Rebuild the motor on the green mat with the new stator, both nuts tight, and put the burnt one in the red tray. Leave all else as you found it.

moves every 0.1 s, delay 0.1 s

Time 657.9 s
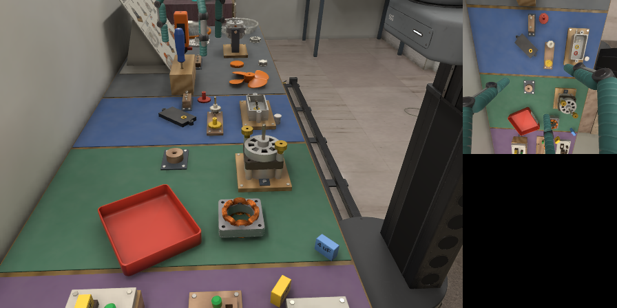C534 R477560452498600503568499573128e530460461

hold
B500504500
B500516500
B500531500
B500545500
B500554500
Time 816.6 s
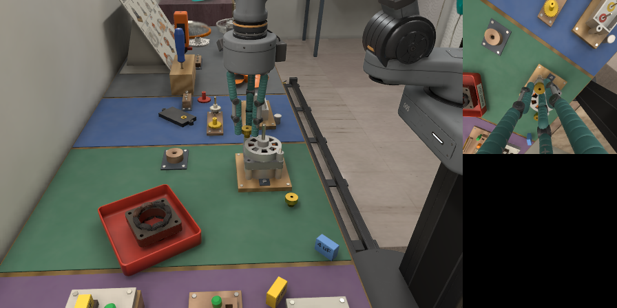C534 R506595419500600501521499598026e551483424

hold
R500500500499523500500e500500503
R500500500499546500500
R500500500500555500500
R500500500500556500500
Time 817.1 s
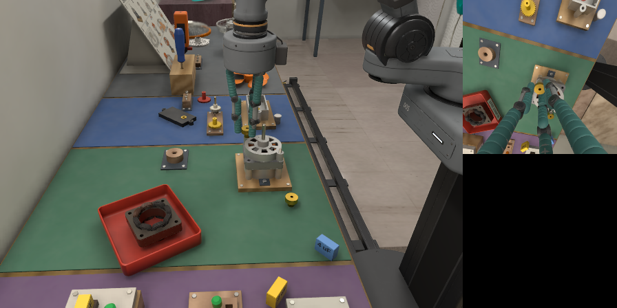C534 R506595419500600500551500586024e551483425

R500500500500556500500
R500500500500555500500
R500500500500556500500
R500500500500556500500
R500500500499556500500
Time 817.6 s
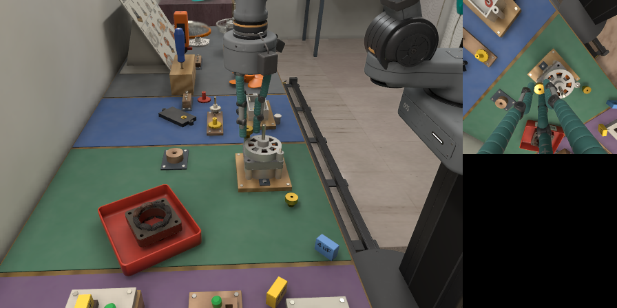C534 R506595419500600500599500489024e552483422

R500500500499556500500
R500500500500556500500
R500500500500555500500
R500500500500555500500
R500500500500556500500
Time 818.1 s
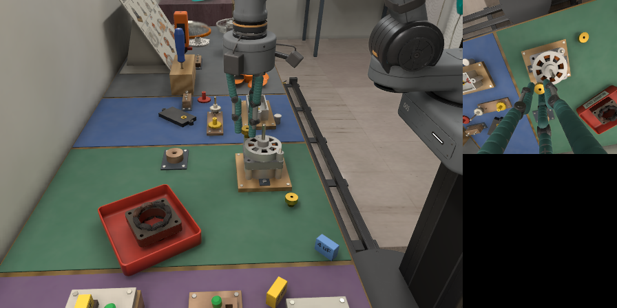C534 R506595419500600500540500409024e551483418

R500500500500556500500
R500500500500556500500
R500500500500555500500
R500500500500555500500
R500500500500556501500
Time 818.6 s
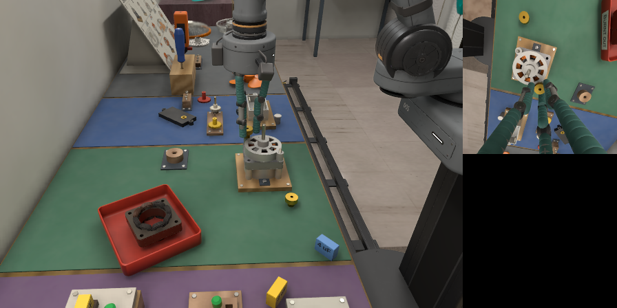C534 R506595419500600500441500419024e551484414

R500500500500556501500
R500500500500555500500
R500500500500555500500
R500500500500555500500
R500500500500556500500
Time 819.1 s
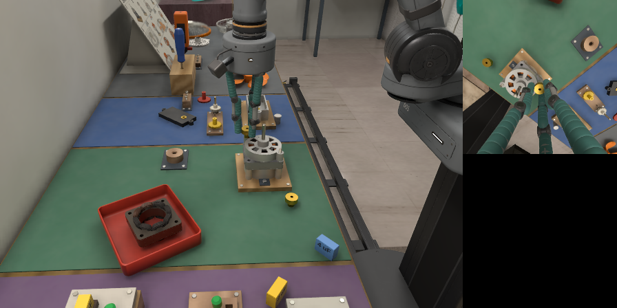C534 R506595419500600500400500510023e552484411

R500500500500556501500
R500500500500556501500
R500500500500555500500
R500500500500556500500
R500500500500556500500
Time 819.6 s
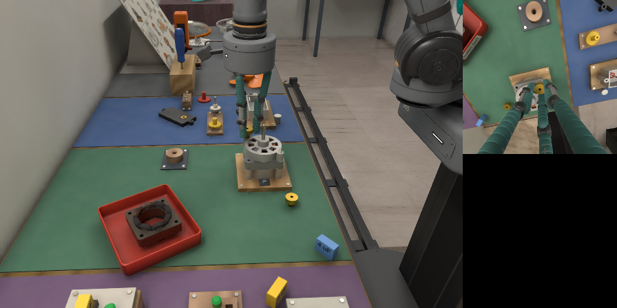C534 R506595419500600500458500591023e552486408

R500500500500552500500
R500500500500532500500
R500500500500512500500
hold
hold
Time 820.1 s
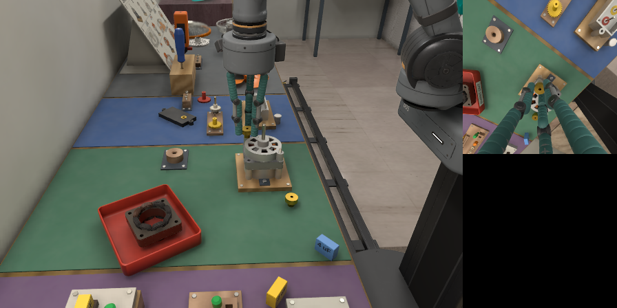C534 R506595419500600500518500598023e552486407

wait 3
R500501500
hold
hold
R500501500500499500510
R500501500500494500509
R500501500500476500500
R500500500500457500500
R500500500500449500500
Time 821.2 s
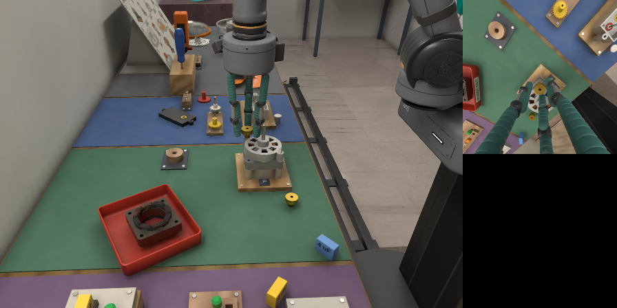C534 R506595419500600500502500600033e552486407

R500500500500447500500
R500500500500447500500
R500500500500447500500
R500500501500447500500
R500500501500450500481
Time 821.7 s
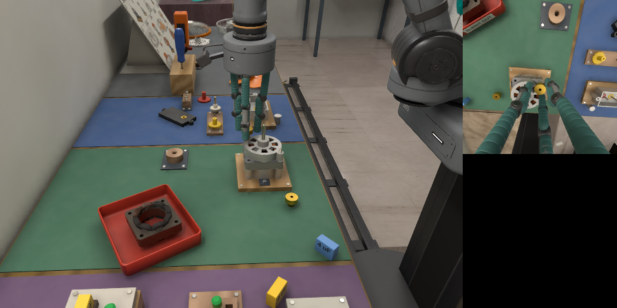C534 R506595419500600500418500558033e552485409

R500500500500468500500
R500500500500487500500
hold
hold
hold
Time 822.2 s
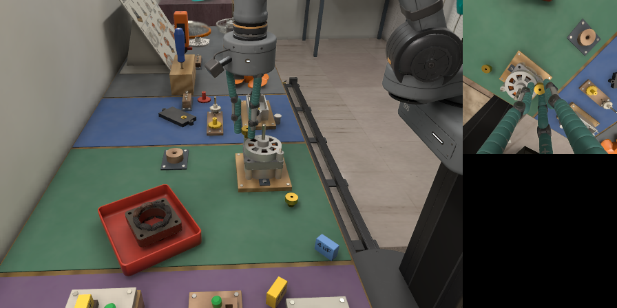C534 R506595419500600501401500511025e552485411

hold
R500500500500520500500
R500500500499540500500
R500499500499547500500
R500500500500490500500
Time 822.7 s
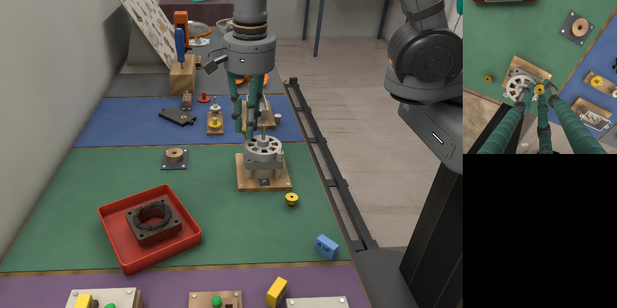C534 R506595419500600500408500538024e552485410

hold
hold
hold
hold
R500500500500502500500
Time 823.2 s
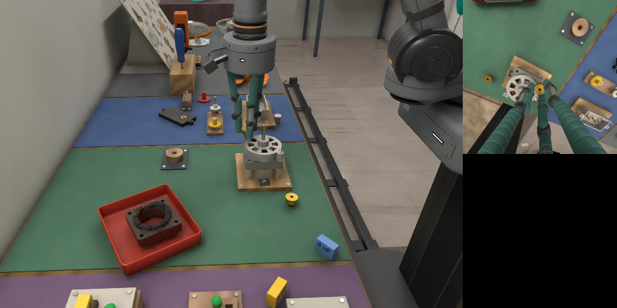C534 R506595419500600500405500530023e552485410

R500500500500505500500
R500500500500513500500
R500500500500519500500
R500500500500522500500
R500500500500524500500
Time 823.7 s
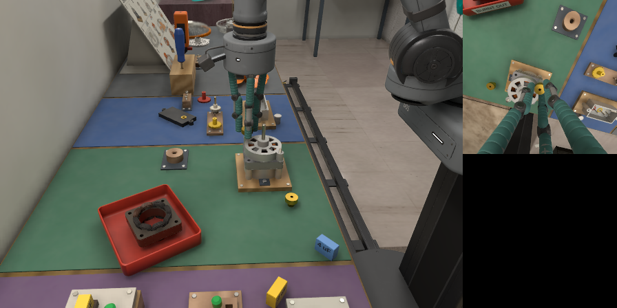C534 R506595419500600500412500548023e552485410

R500500500500524500500
R500500500500523500500
R500500500500518500500
R500500500500512500500
R500500500500510500500
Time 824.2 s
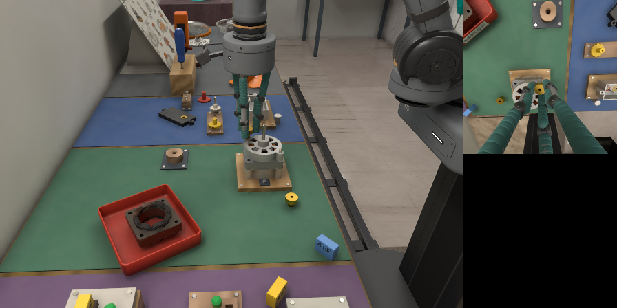C534 R506595419500600500434500575023e552485409

R500500500500510500500
R500500500500510500500
R500500500500510500500
R500500500500510500500
R500500500500510500500
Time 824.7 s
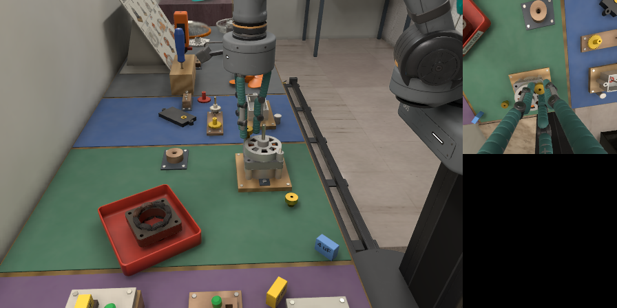C534 R506595419500600500445500584024e552486409

R500500500500510500500
R500500500500511501500
R500500500500511501500
R500500500500509500500
R500500500500506500500
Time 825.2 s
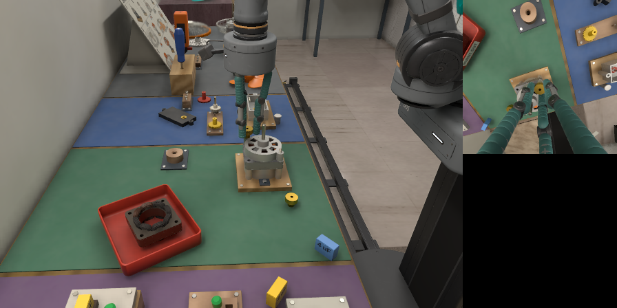C534 R506595419500600500457500590024e552486408

R500500500500504500500
hold
hold
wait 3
R500500500500502500500
R500500500500505500500
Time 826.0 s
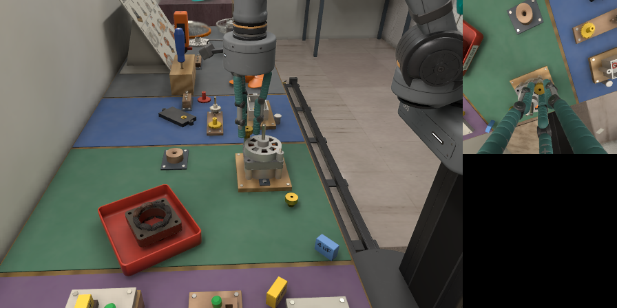C534 R506595419500600500462500593024e552486408

R500500500500512500500
R500500500500518500500
R500500500500521500500
R500500500500521500500
R500500500500522500500
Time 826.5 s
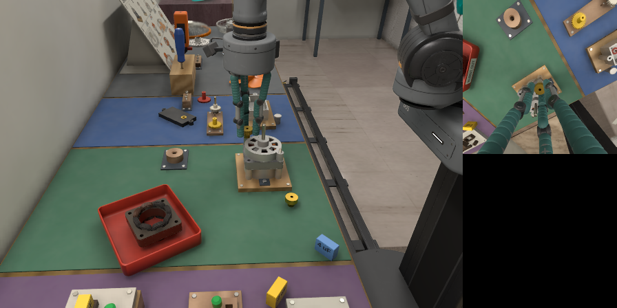C534 R506595419500600500480500598024e552486408

R500500500500522500500
R500500500500518500500
R500500500500514501500
R500500500500511501500
R500500500500510500500
